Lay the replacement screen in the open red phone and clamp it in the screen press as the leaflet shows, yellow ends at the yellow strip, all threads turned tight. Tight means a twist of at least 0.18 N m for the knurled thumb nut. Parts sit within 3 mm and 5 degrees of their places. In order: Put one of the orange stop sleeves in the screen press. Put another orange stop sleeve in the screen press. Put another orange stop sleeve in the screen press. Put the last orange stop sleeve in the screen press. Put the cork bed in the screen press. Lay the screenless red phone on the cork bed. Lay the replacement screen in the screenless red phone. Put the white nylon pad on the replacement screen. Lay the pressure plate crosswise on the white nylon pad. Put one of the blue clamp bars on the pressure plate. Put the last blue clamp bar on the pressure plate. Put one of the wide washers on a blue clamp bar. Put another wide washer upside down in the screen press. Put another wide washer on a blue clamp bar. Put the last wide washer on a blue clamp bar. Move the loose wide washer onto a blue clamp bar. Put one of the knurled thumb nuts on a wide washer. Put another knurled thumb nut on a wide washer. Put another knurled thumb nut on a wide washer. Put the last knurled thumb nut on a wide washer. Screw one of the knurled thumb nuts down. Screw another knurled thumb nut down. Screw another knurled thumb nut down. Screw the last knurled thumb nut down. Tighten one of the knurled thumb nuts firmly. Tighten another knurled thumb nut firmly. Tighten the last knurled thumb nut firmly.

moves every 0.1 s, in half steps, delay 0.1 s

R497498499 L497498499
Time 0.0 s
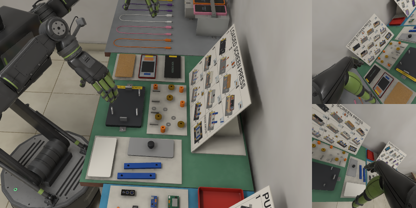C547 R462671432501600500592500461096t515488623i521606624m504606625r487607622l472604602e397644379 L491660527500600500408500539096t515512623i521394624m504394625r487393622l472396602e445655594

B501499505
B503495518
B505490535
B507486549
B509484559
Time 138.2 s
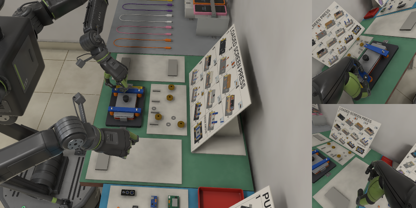C547 R478694395495594534599500514029t517515609i516576608m506543574r490541566l478540559e388662343 L468723484500600500410500544015t517475607i518432608m506457571r490460563l479460557e445655569

Rt500505499i500496500 Lr500500502
Ri500498500 Lm500500501l500500501
Lr500500501
Rt500502500
Rt501500500i500498499
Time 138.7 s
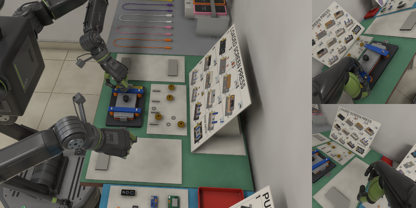C547 R478694395495594534599500514018t517523606i517568608m506543574r490541566l478540559e388662343 L468723484500600500410500544015t517474607i517432608m506457574r490460566l479461559e445655569

Rt501503499i501495498m500500498r500500499l501500499
Rt500501500i500498500m500501500r500499500l501499500
Rt500504499i500497499m500500499r500500499l501500499
Rt500501501i500502501m500500501r500500501l500500501
L497488504
L497468504
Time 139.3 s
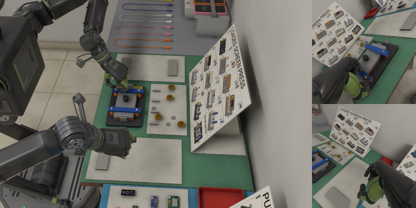C547 R478694395495594534599500514012t517527606i518565607m506543573r490540565l479539559e388662343 L468723484500600500410500544015t517474607i517432608m506457574r490460566l479461559e445655569

L513460495
L538468482500498500500
L566484467500496500500e520490457
L591494454500496500500e530498441
L605500446500494500500e534508432
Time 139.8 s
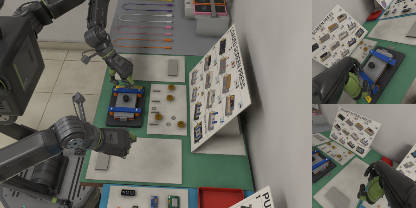C547 R478694395495594533599500514014t517527607i518567608m506543574r490540566l479539560e388662343 L477716480500600501409500542015t517474607i517432608m506457574r490460566l479461559e446651565

L608502444497494499500e535518425
L607500445499494498500e531522422
L606500448499494498500e527522415
L608504447498494496500e523528408
L608508447498494496500e518536402
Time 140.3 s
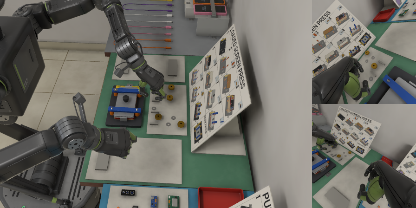C547 R478694395495594533599500514014t517527607i518567608m506543574r490540566l479539560e388662343 L506717464499600501407498538015t517474607i517432608m506457574r490460566l479461559e455655544

L584522457
L547542477498498496500
L519544492
hold
L499502503
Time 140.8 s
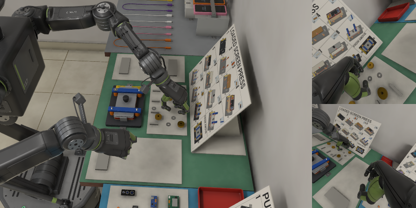C547 R478694395495594533599500514014t517527607i518567608m506543574r490540566l479539560e388662343 L525726455500600500406500535015t517474607i517432608m506457574r490460566l479461559e458666526

hold
hold
L496518502
L496534502500498500500
L497534504
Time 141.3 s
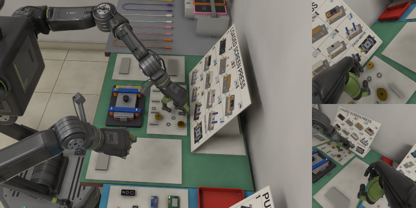C547 R478694395495594534599500514014t517527607i518567608m506543574r490540566l479539560e388662343 L525727455500600500406500535015t517474607i517432608m506457574r490460566l479461559e458667526

L497524504
L496512502
hold
L498502501
hold
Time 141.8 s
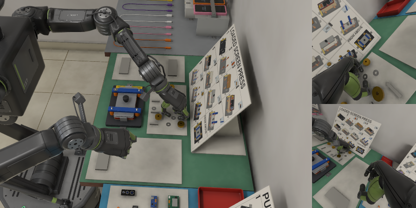C547 R478694395495594534599500514014t517527607i518567608m506543574r490540566l479539560e388662343 L525733455501600500406500534015t517474607i517432607m506457574r490460566l479461559e458670526

hold
Lt500495500i500505501
hold
L496502502
Li501505500
Lt501499500i501505500
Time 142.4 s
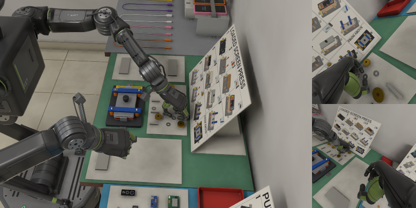C547 R478694395495594534599500514014t517527607i518567608m506543574r490540566l479539560e388662343 L525733455501600500406501534008t517470607i518436608m506457574r490460566l479461559e458670525

Lt501498500i501505500
Lt500497500i500505500
Lt500497500i500505500
Lt500501499i500501499
Lt501498498i501503498m500500499r500500498l500500499
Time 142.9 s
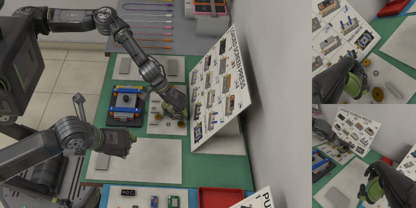C547 R478694395495594534599500514014t517527607i518567608m506543574r490540566l479539560e388662343 L525733455501600500406501534004t517468607i518440608m506457574r490460566l479461559e458670526

Lm500500497r500500497l501500497
Lt500496499i500504499r500500497
Lm500500497r500500497l501500497
Lm500500497r500500497
Lm500500497r500500497l500500498
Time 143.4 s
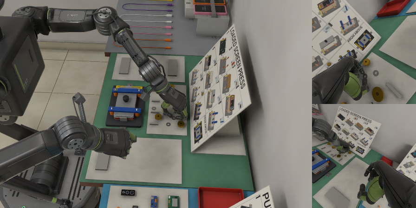C547 R478694395495594534599500514014t517527607i518567608m506543574r490540566l479539560e388662343 L525733455501600500406501534004t517468607i518440608m506457570r490460562l479461556e458670526

L496500502i501504498m500500497r500500497l500500498
L496494502
L498486501m500500497r500499498l500499498
L499478503
L499474503t501498499i500503499m500499499r499498499
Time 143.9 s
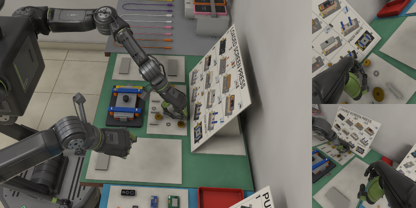C547 R478694395495594534599500514014t517527607i518567608m506543574r490540566l479539560e388662343 L525731455500600500406500534004t517468607i518440608m506456566r490460558l479460553e458669526

L498472501t501499499m500499501r499499501l500500501e498484496
L498470501m500500502e498482496
L498480501r500500502l500500502e498488496
L499490503
hold
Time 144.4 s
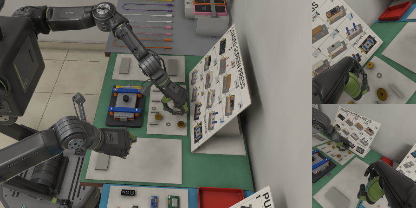C547 R478694395495594534599500514014t517527607i518567608m506543574r490540566l479539560e388662343 L525726455500600500406500534004t518468607i518440608m507456567r490459560l478460554e458665526

hold
L496474502
L496452505
L484450513
L467462527
L444480548
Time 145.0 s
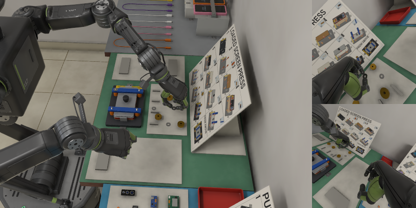C547 R478694395495594534599500514014t517527607i518567608m506543574r490540566l479539560e388662343 L524718456500600500406500534004t518468607i518440608m507456567r490459560l478460554e457661528

L426494565e486468585
L416500572
L415502570501500502500m500500501
L416504568t500497498i501504498
L423506564t500496498i501505498m500500499r500500499l501500499
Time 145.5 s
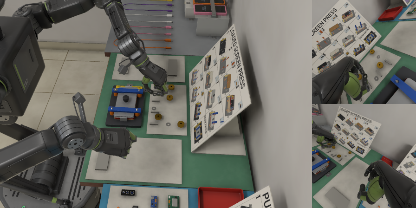C547 R478694395495594534599500514014t517527607i518567608m506543574r490540566l479539560e388662343 L504716472501600500406501534004t518468607i518440608m507456567r490459560l478460554e453654551

L441514550r500499498e476494553
L461522532m500499498l500499498e487502530
L479518516t500497498
Lt500498499i500504499l501500500
Lm500500501r500501501l501501501
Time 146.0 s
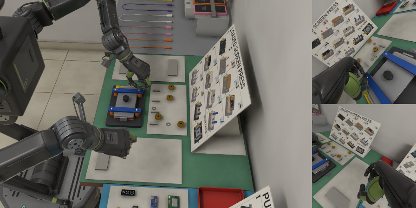C547 R478694395495594534599500514014t517527607i518567608m506543574r490540566l479539560e388662343 L491720483501600500406501534004t517468607i518441608m507456566r490458558l478459553e448654564

Li501504498m500501502l501501502
Lt500497499
L499498503r500500501
L501500502
hold
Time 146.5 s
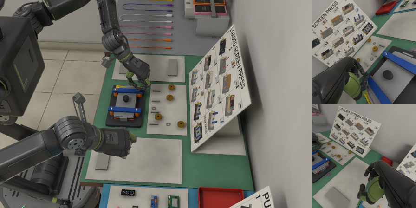C547 R478694395495594534599500514014t517527607i518567608m506543574r490540566l479539560e388662343 L491720483500600500406500534003t517467607i519442608m507456567r490459560l479460554e448654564

L499502503
L499502503
L499504503
L498504501
L498506501
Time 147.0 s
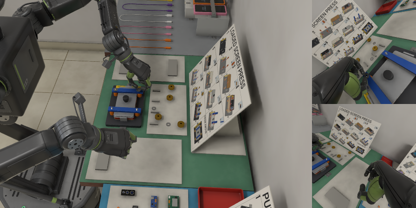C547 R478694395495594534599500514014t517527607i518567608m506543574r490540566l479539560e388662343 L491721483500600500406500534003t517467607i519442608m507456567r490459560l479460555e448655564

L498508501
L499506503
L499502503t500499499i500501500
Lt500497500i500503501m500500507r500501506l500501505
L498498501t500497501i500503501
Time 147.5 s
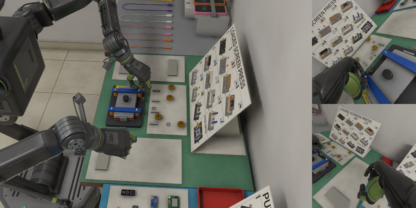C547 R478694395495594534599500514014t517527607i518567608m506543574r490540566l479539560e388662343 L491723483500600500406500534000t517464605i519444607m507456567r490459560l479460555e448656564

Lt500497501i500504501
Lt500501500i500500499m500500501r500500501
Lt500500499i500500499m500500499r500500499l500500499
Lt500501499i500499499
Lt500502500i500497500
Lt500505500i499495500
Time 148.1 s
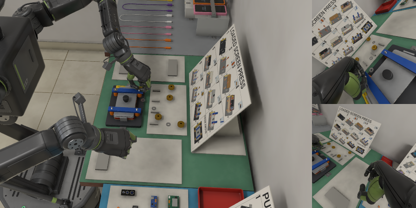C547 R478694395495594534599500514014t517527607i518567608m506543574r490540566l479539560e388662343 L491723483500600500406500534000t517464606i519445607m507457573r490460565l479461559e448656564

Lt500511500i499488500
Lt500508500i499489500m500500501r500500501l500500501
Li499493500
hold
hold
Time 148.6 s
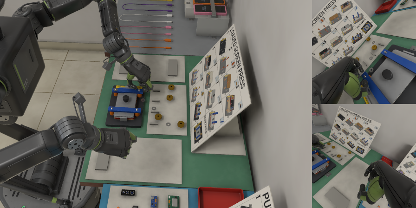C547 R478694395495594534599500514014t517527607i518567608m506543574r490540566l479539560e388662343 L491723483500600500406500534013t517473606i517433607m507457574r490460566l478461559e448656564

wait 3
L499484503
L499464503
L511462487500506500500
L531474465500514500500
L551492443500520500500
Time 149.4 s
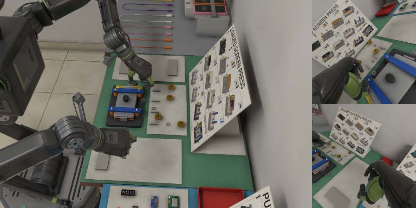C547 R478694395495594533599500514014t517527607i518567608m506543574r490540566l479539560e388662343 L495717479500600500408500539014t517473606i517433607m507457574r490460566l478461559e449653561

L566510428500526500500
L555530441499522498500e527528440
L528548471499512498500e516528466
L507538492
L500516500
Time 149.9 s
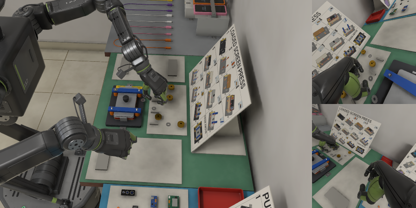C547 R478694394495594534599500514014t517527607i518567608m506543574r490540566l479539560e388662343 L506725467500600501415499552014t517473606i517433607m507457574r490460566l478461559e455659549

hold
hold
L498516501
L498534501
L497534504
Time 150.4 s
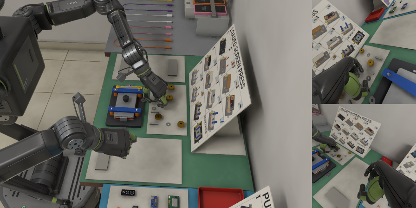C547 R478694395495594534599500514014t517527607i518567608m506543574r490540566l479539560e388662343 L506728467500600501415500552014t517473606i517433607m507457574r490460566l478461559e455661548

L497524504
L498512501
L498502501
Lt500500501i500499501
hold
Lt500495500i500504501
hold
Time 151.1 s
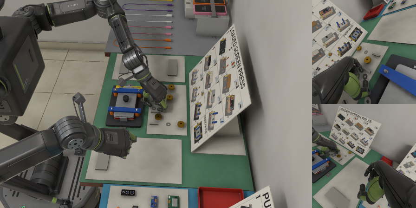C547 R478694395495594534599500514014t517527607i518567608m506543574r490540566l479539560e388662343 L506733467500600500415500552013t517473606i517433607m507457574r490460566l478461559e456665548

Li500505500
Li501505500
Lt500499500i500505500
Lt500498500i500505500
Lt500497500i500505500
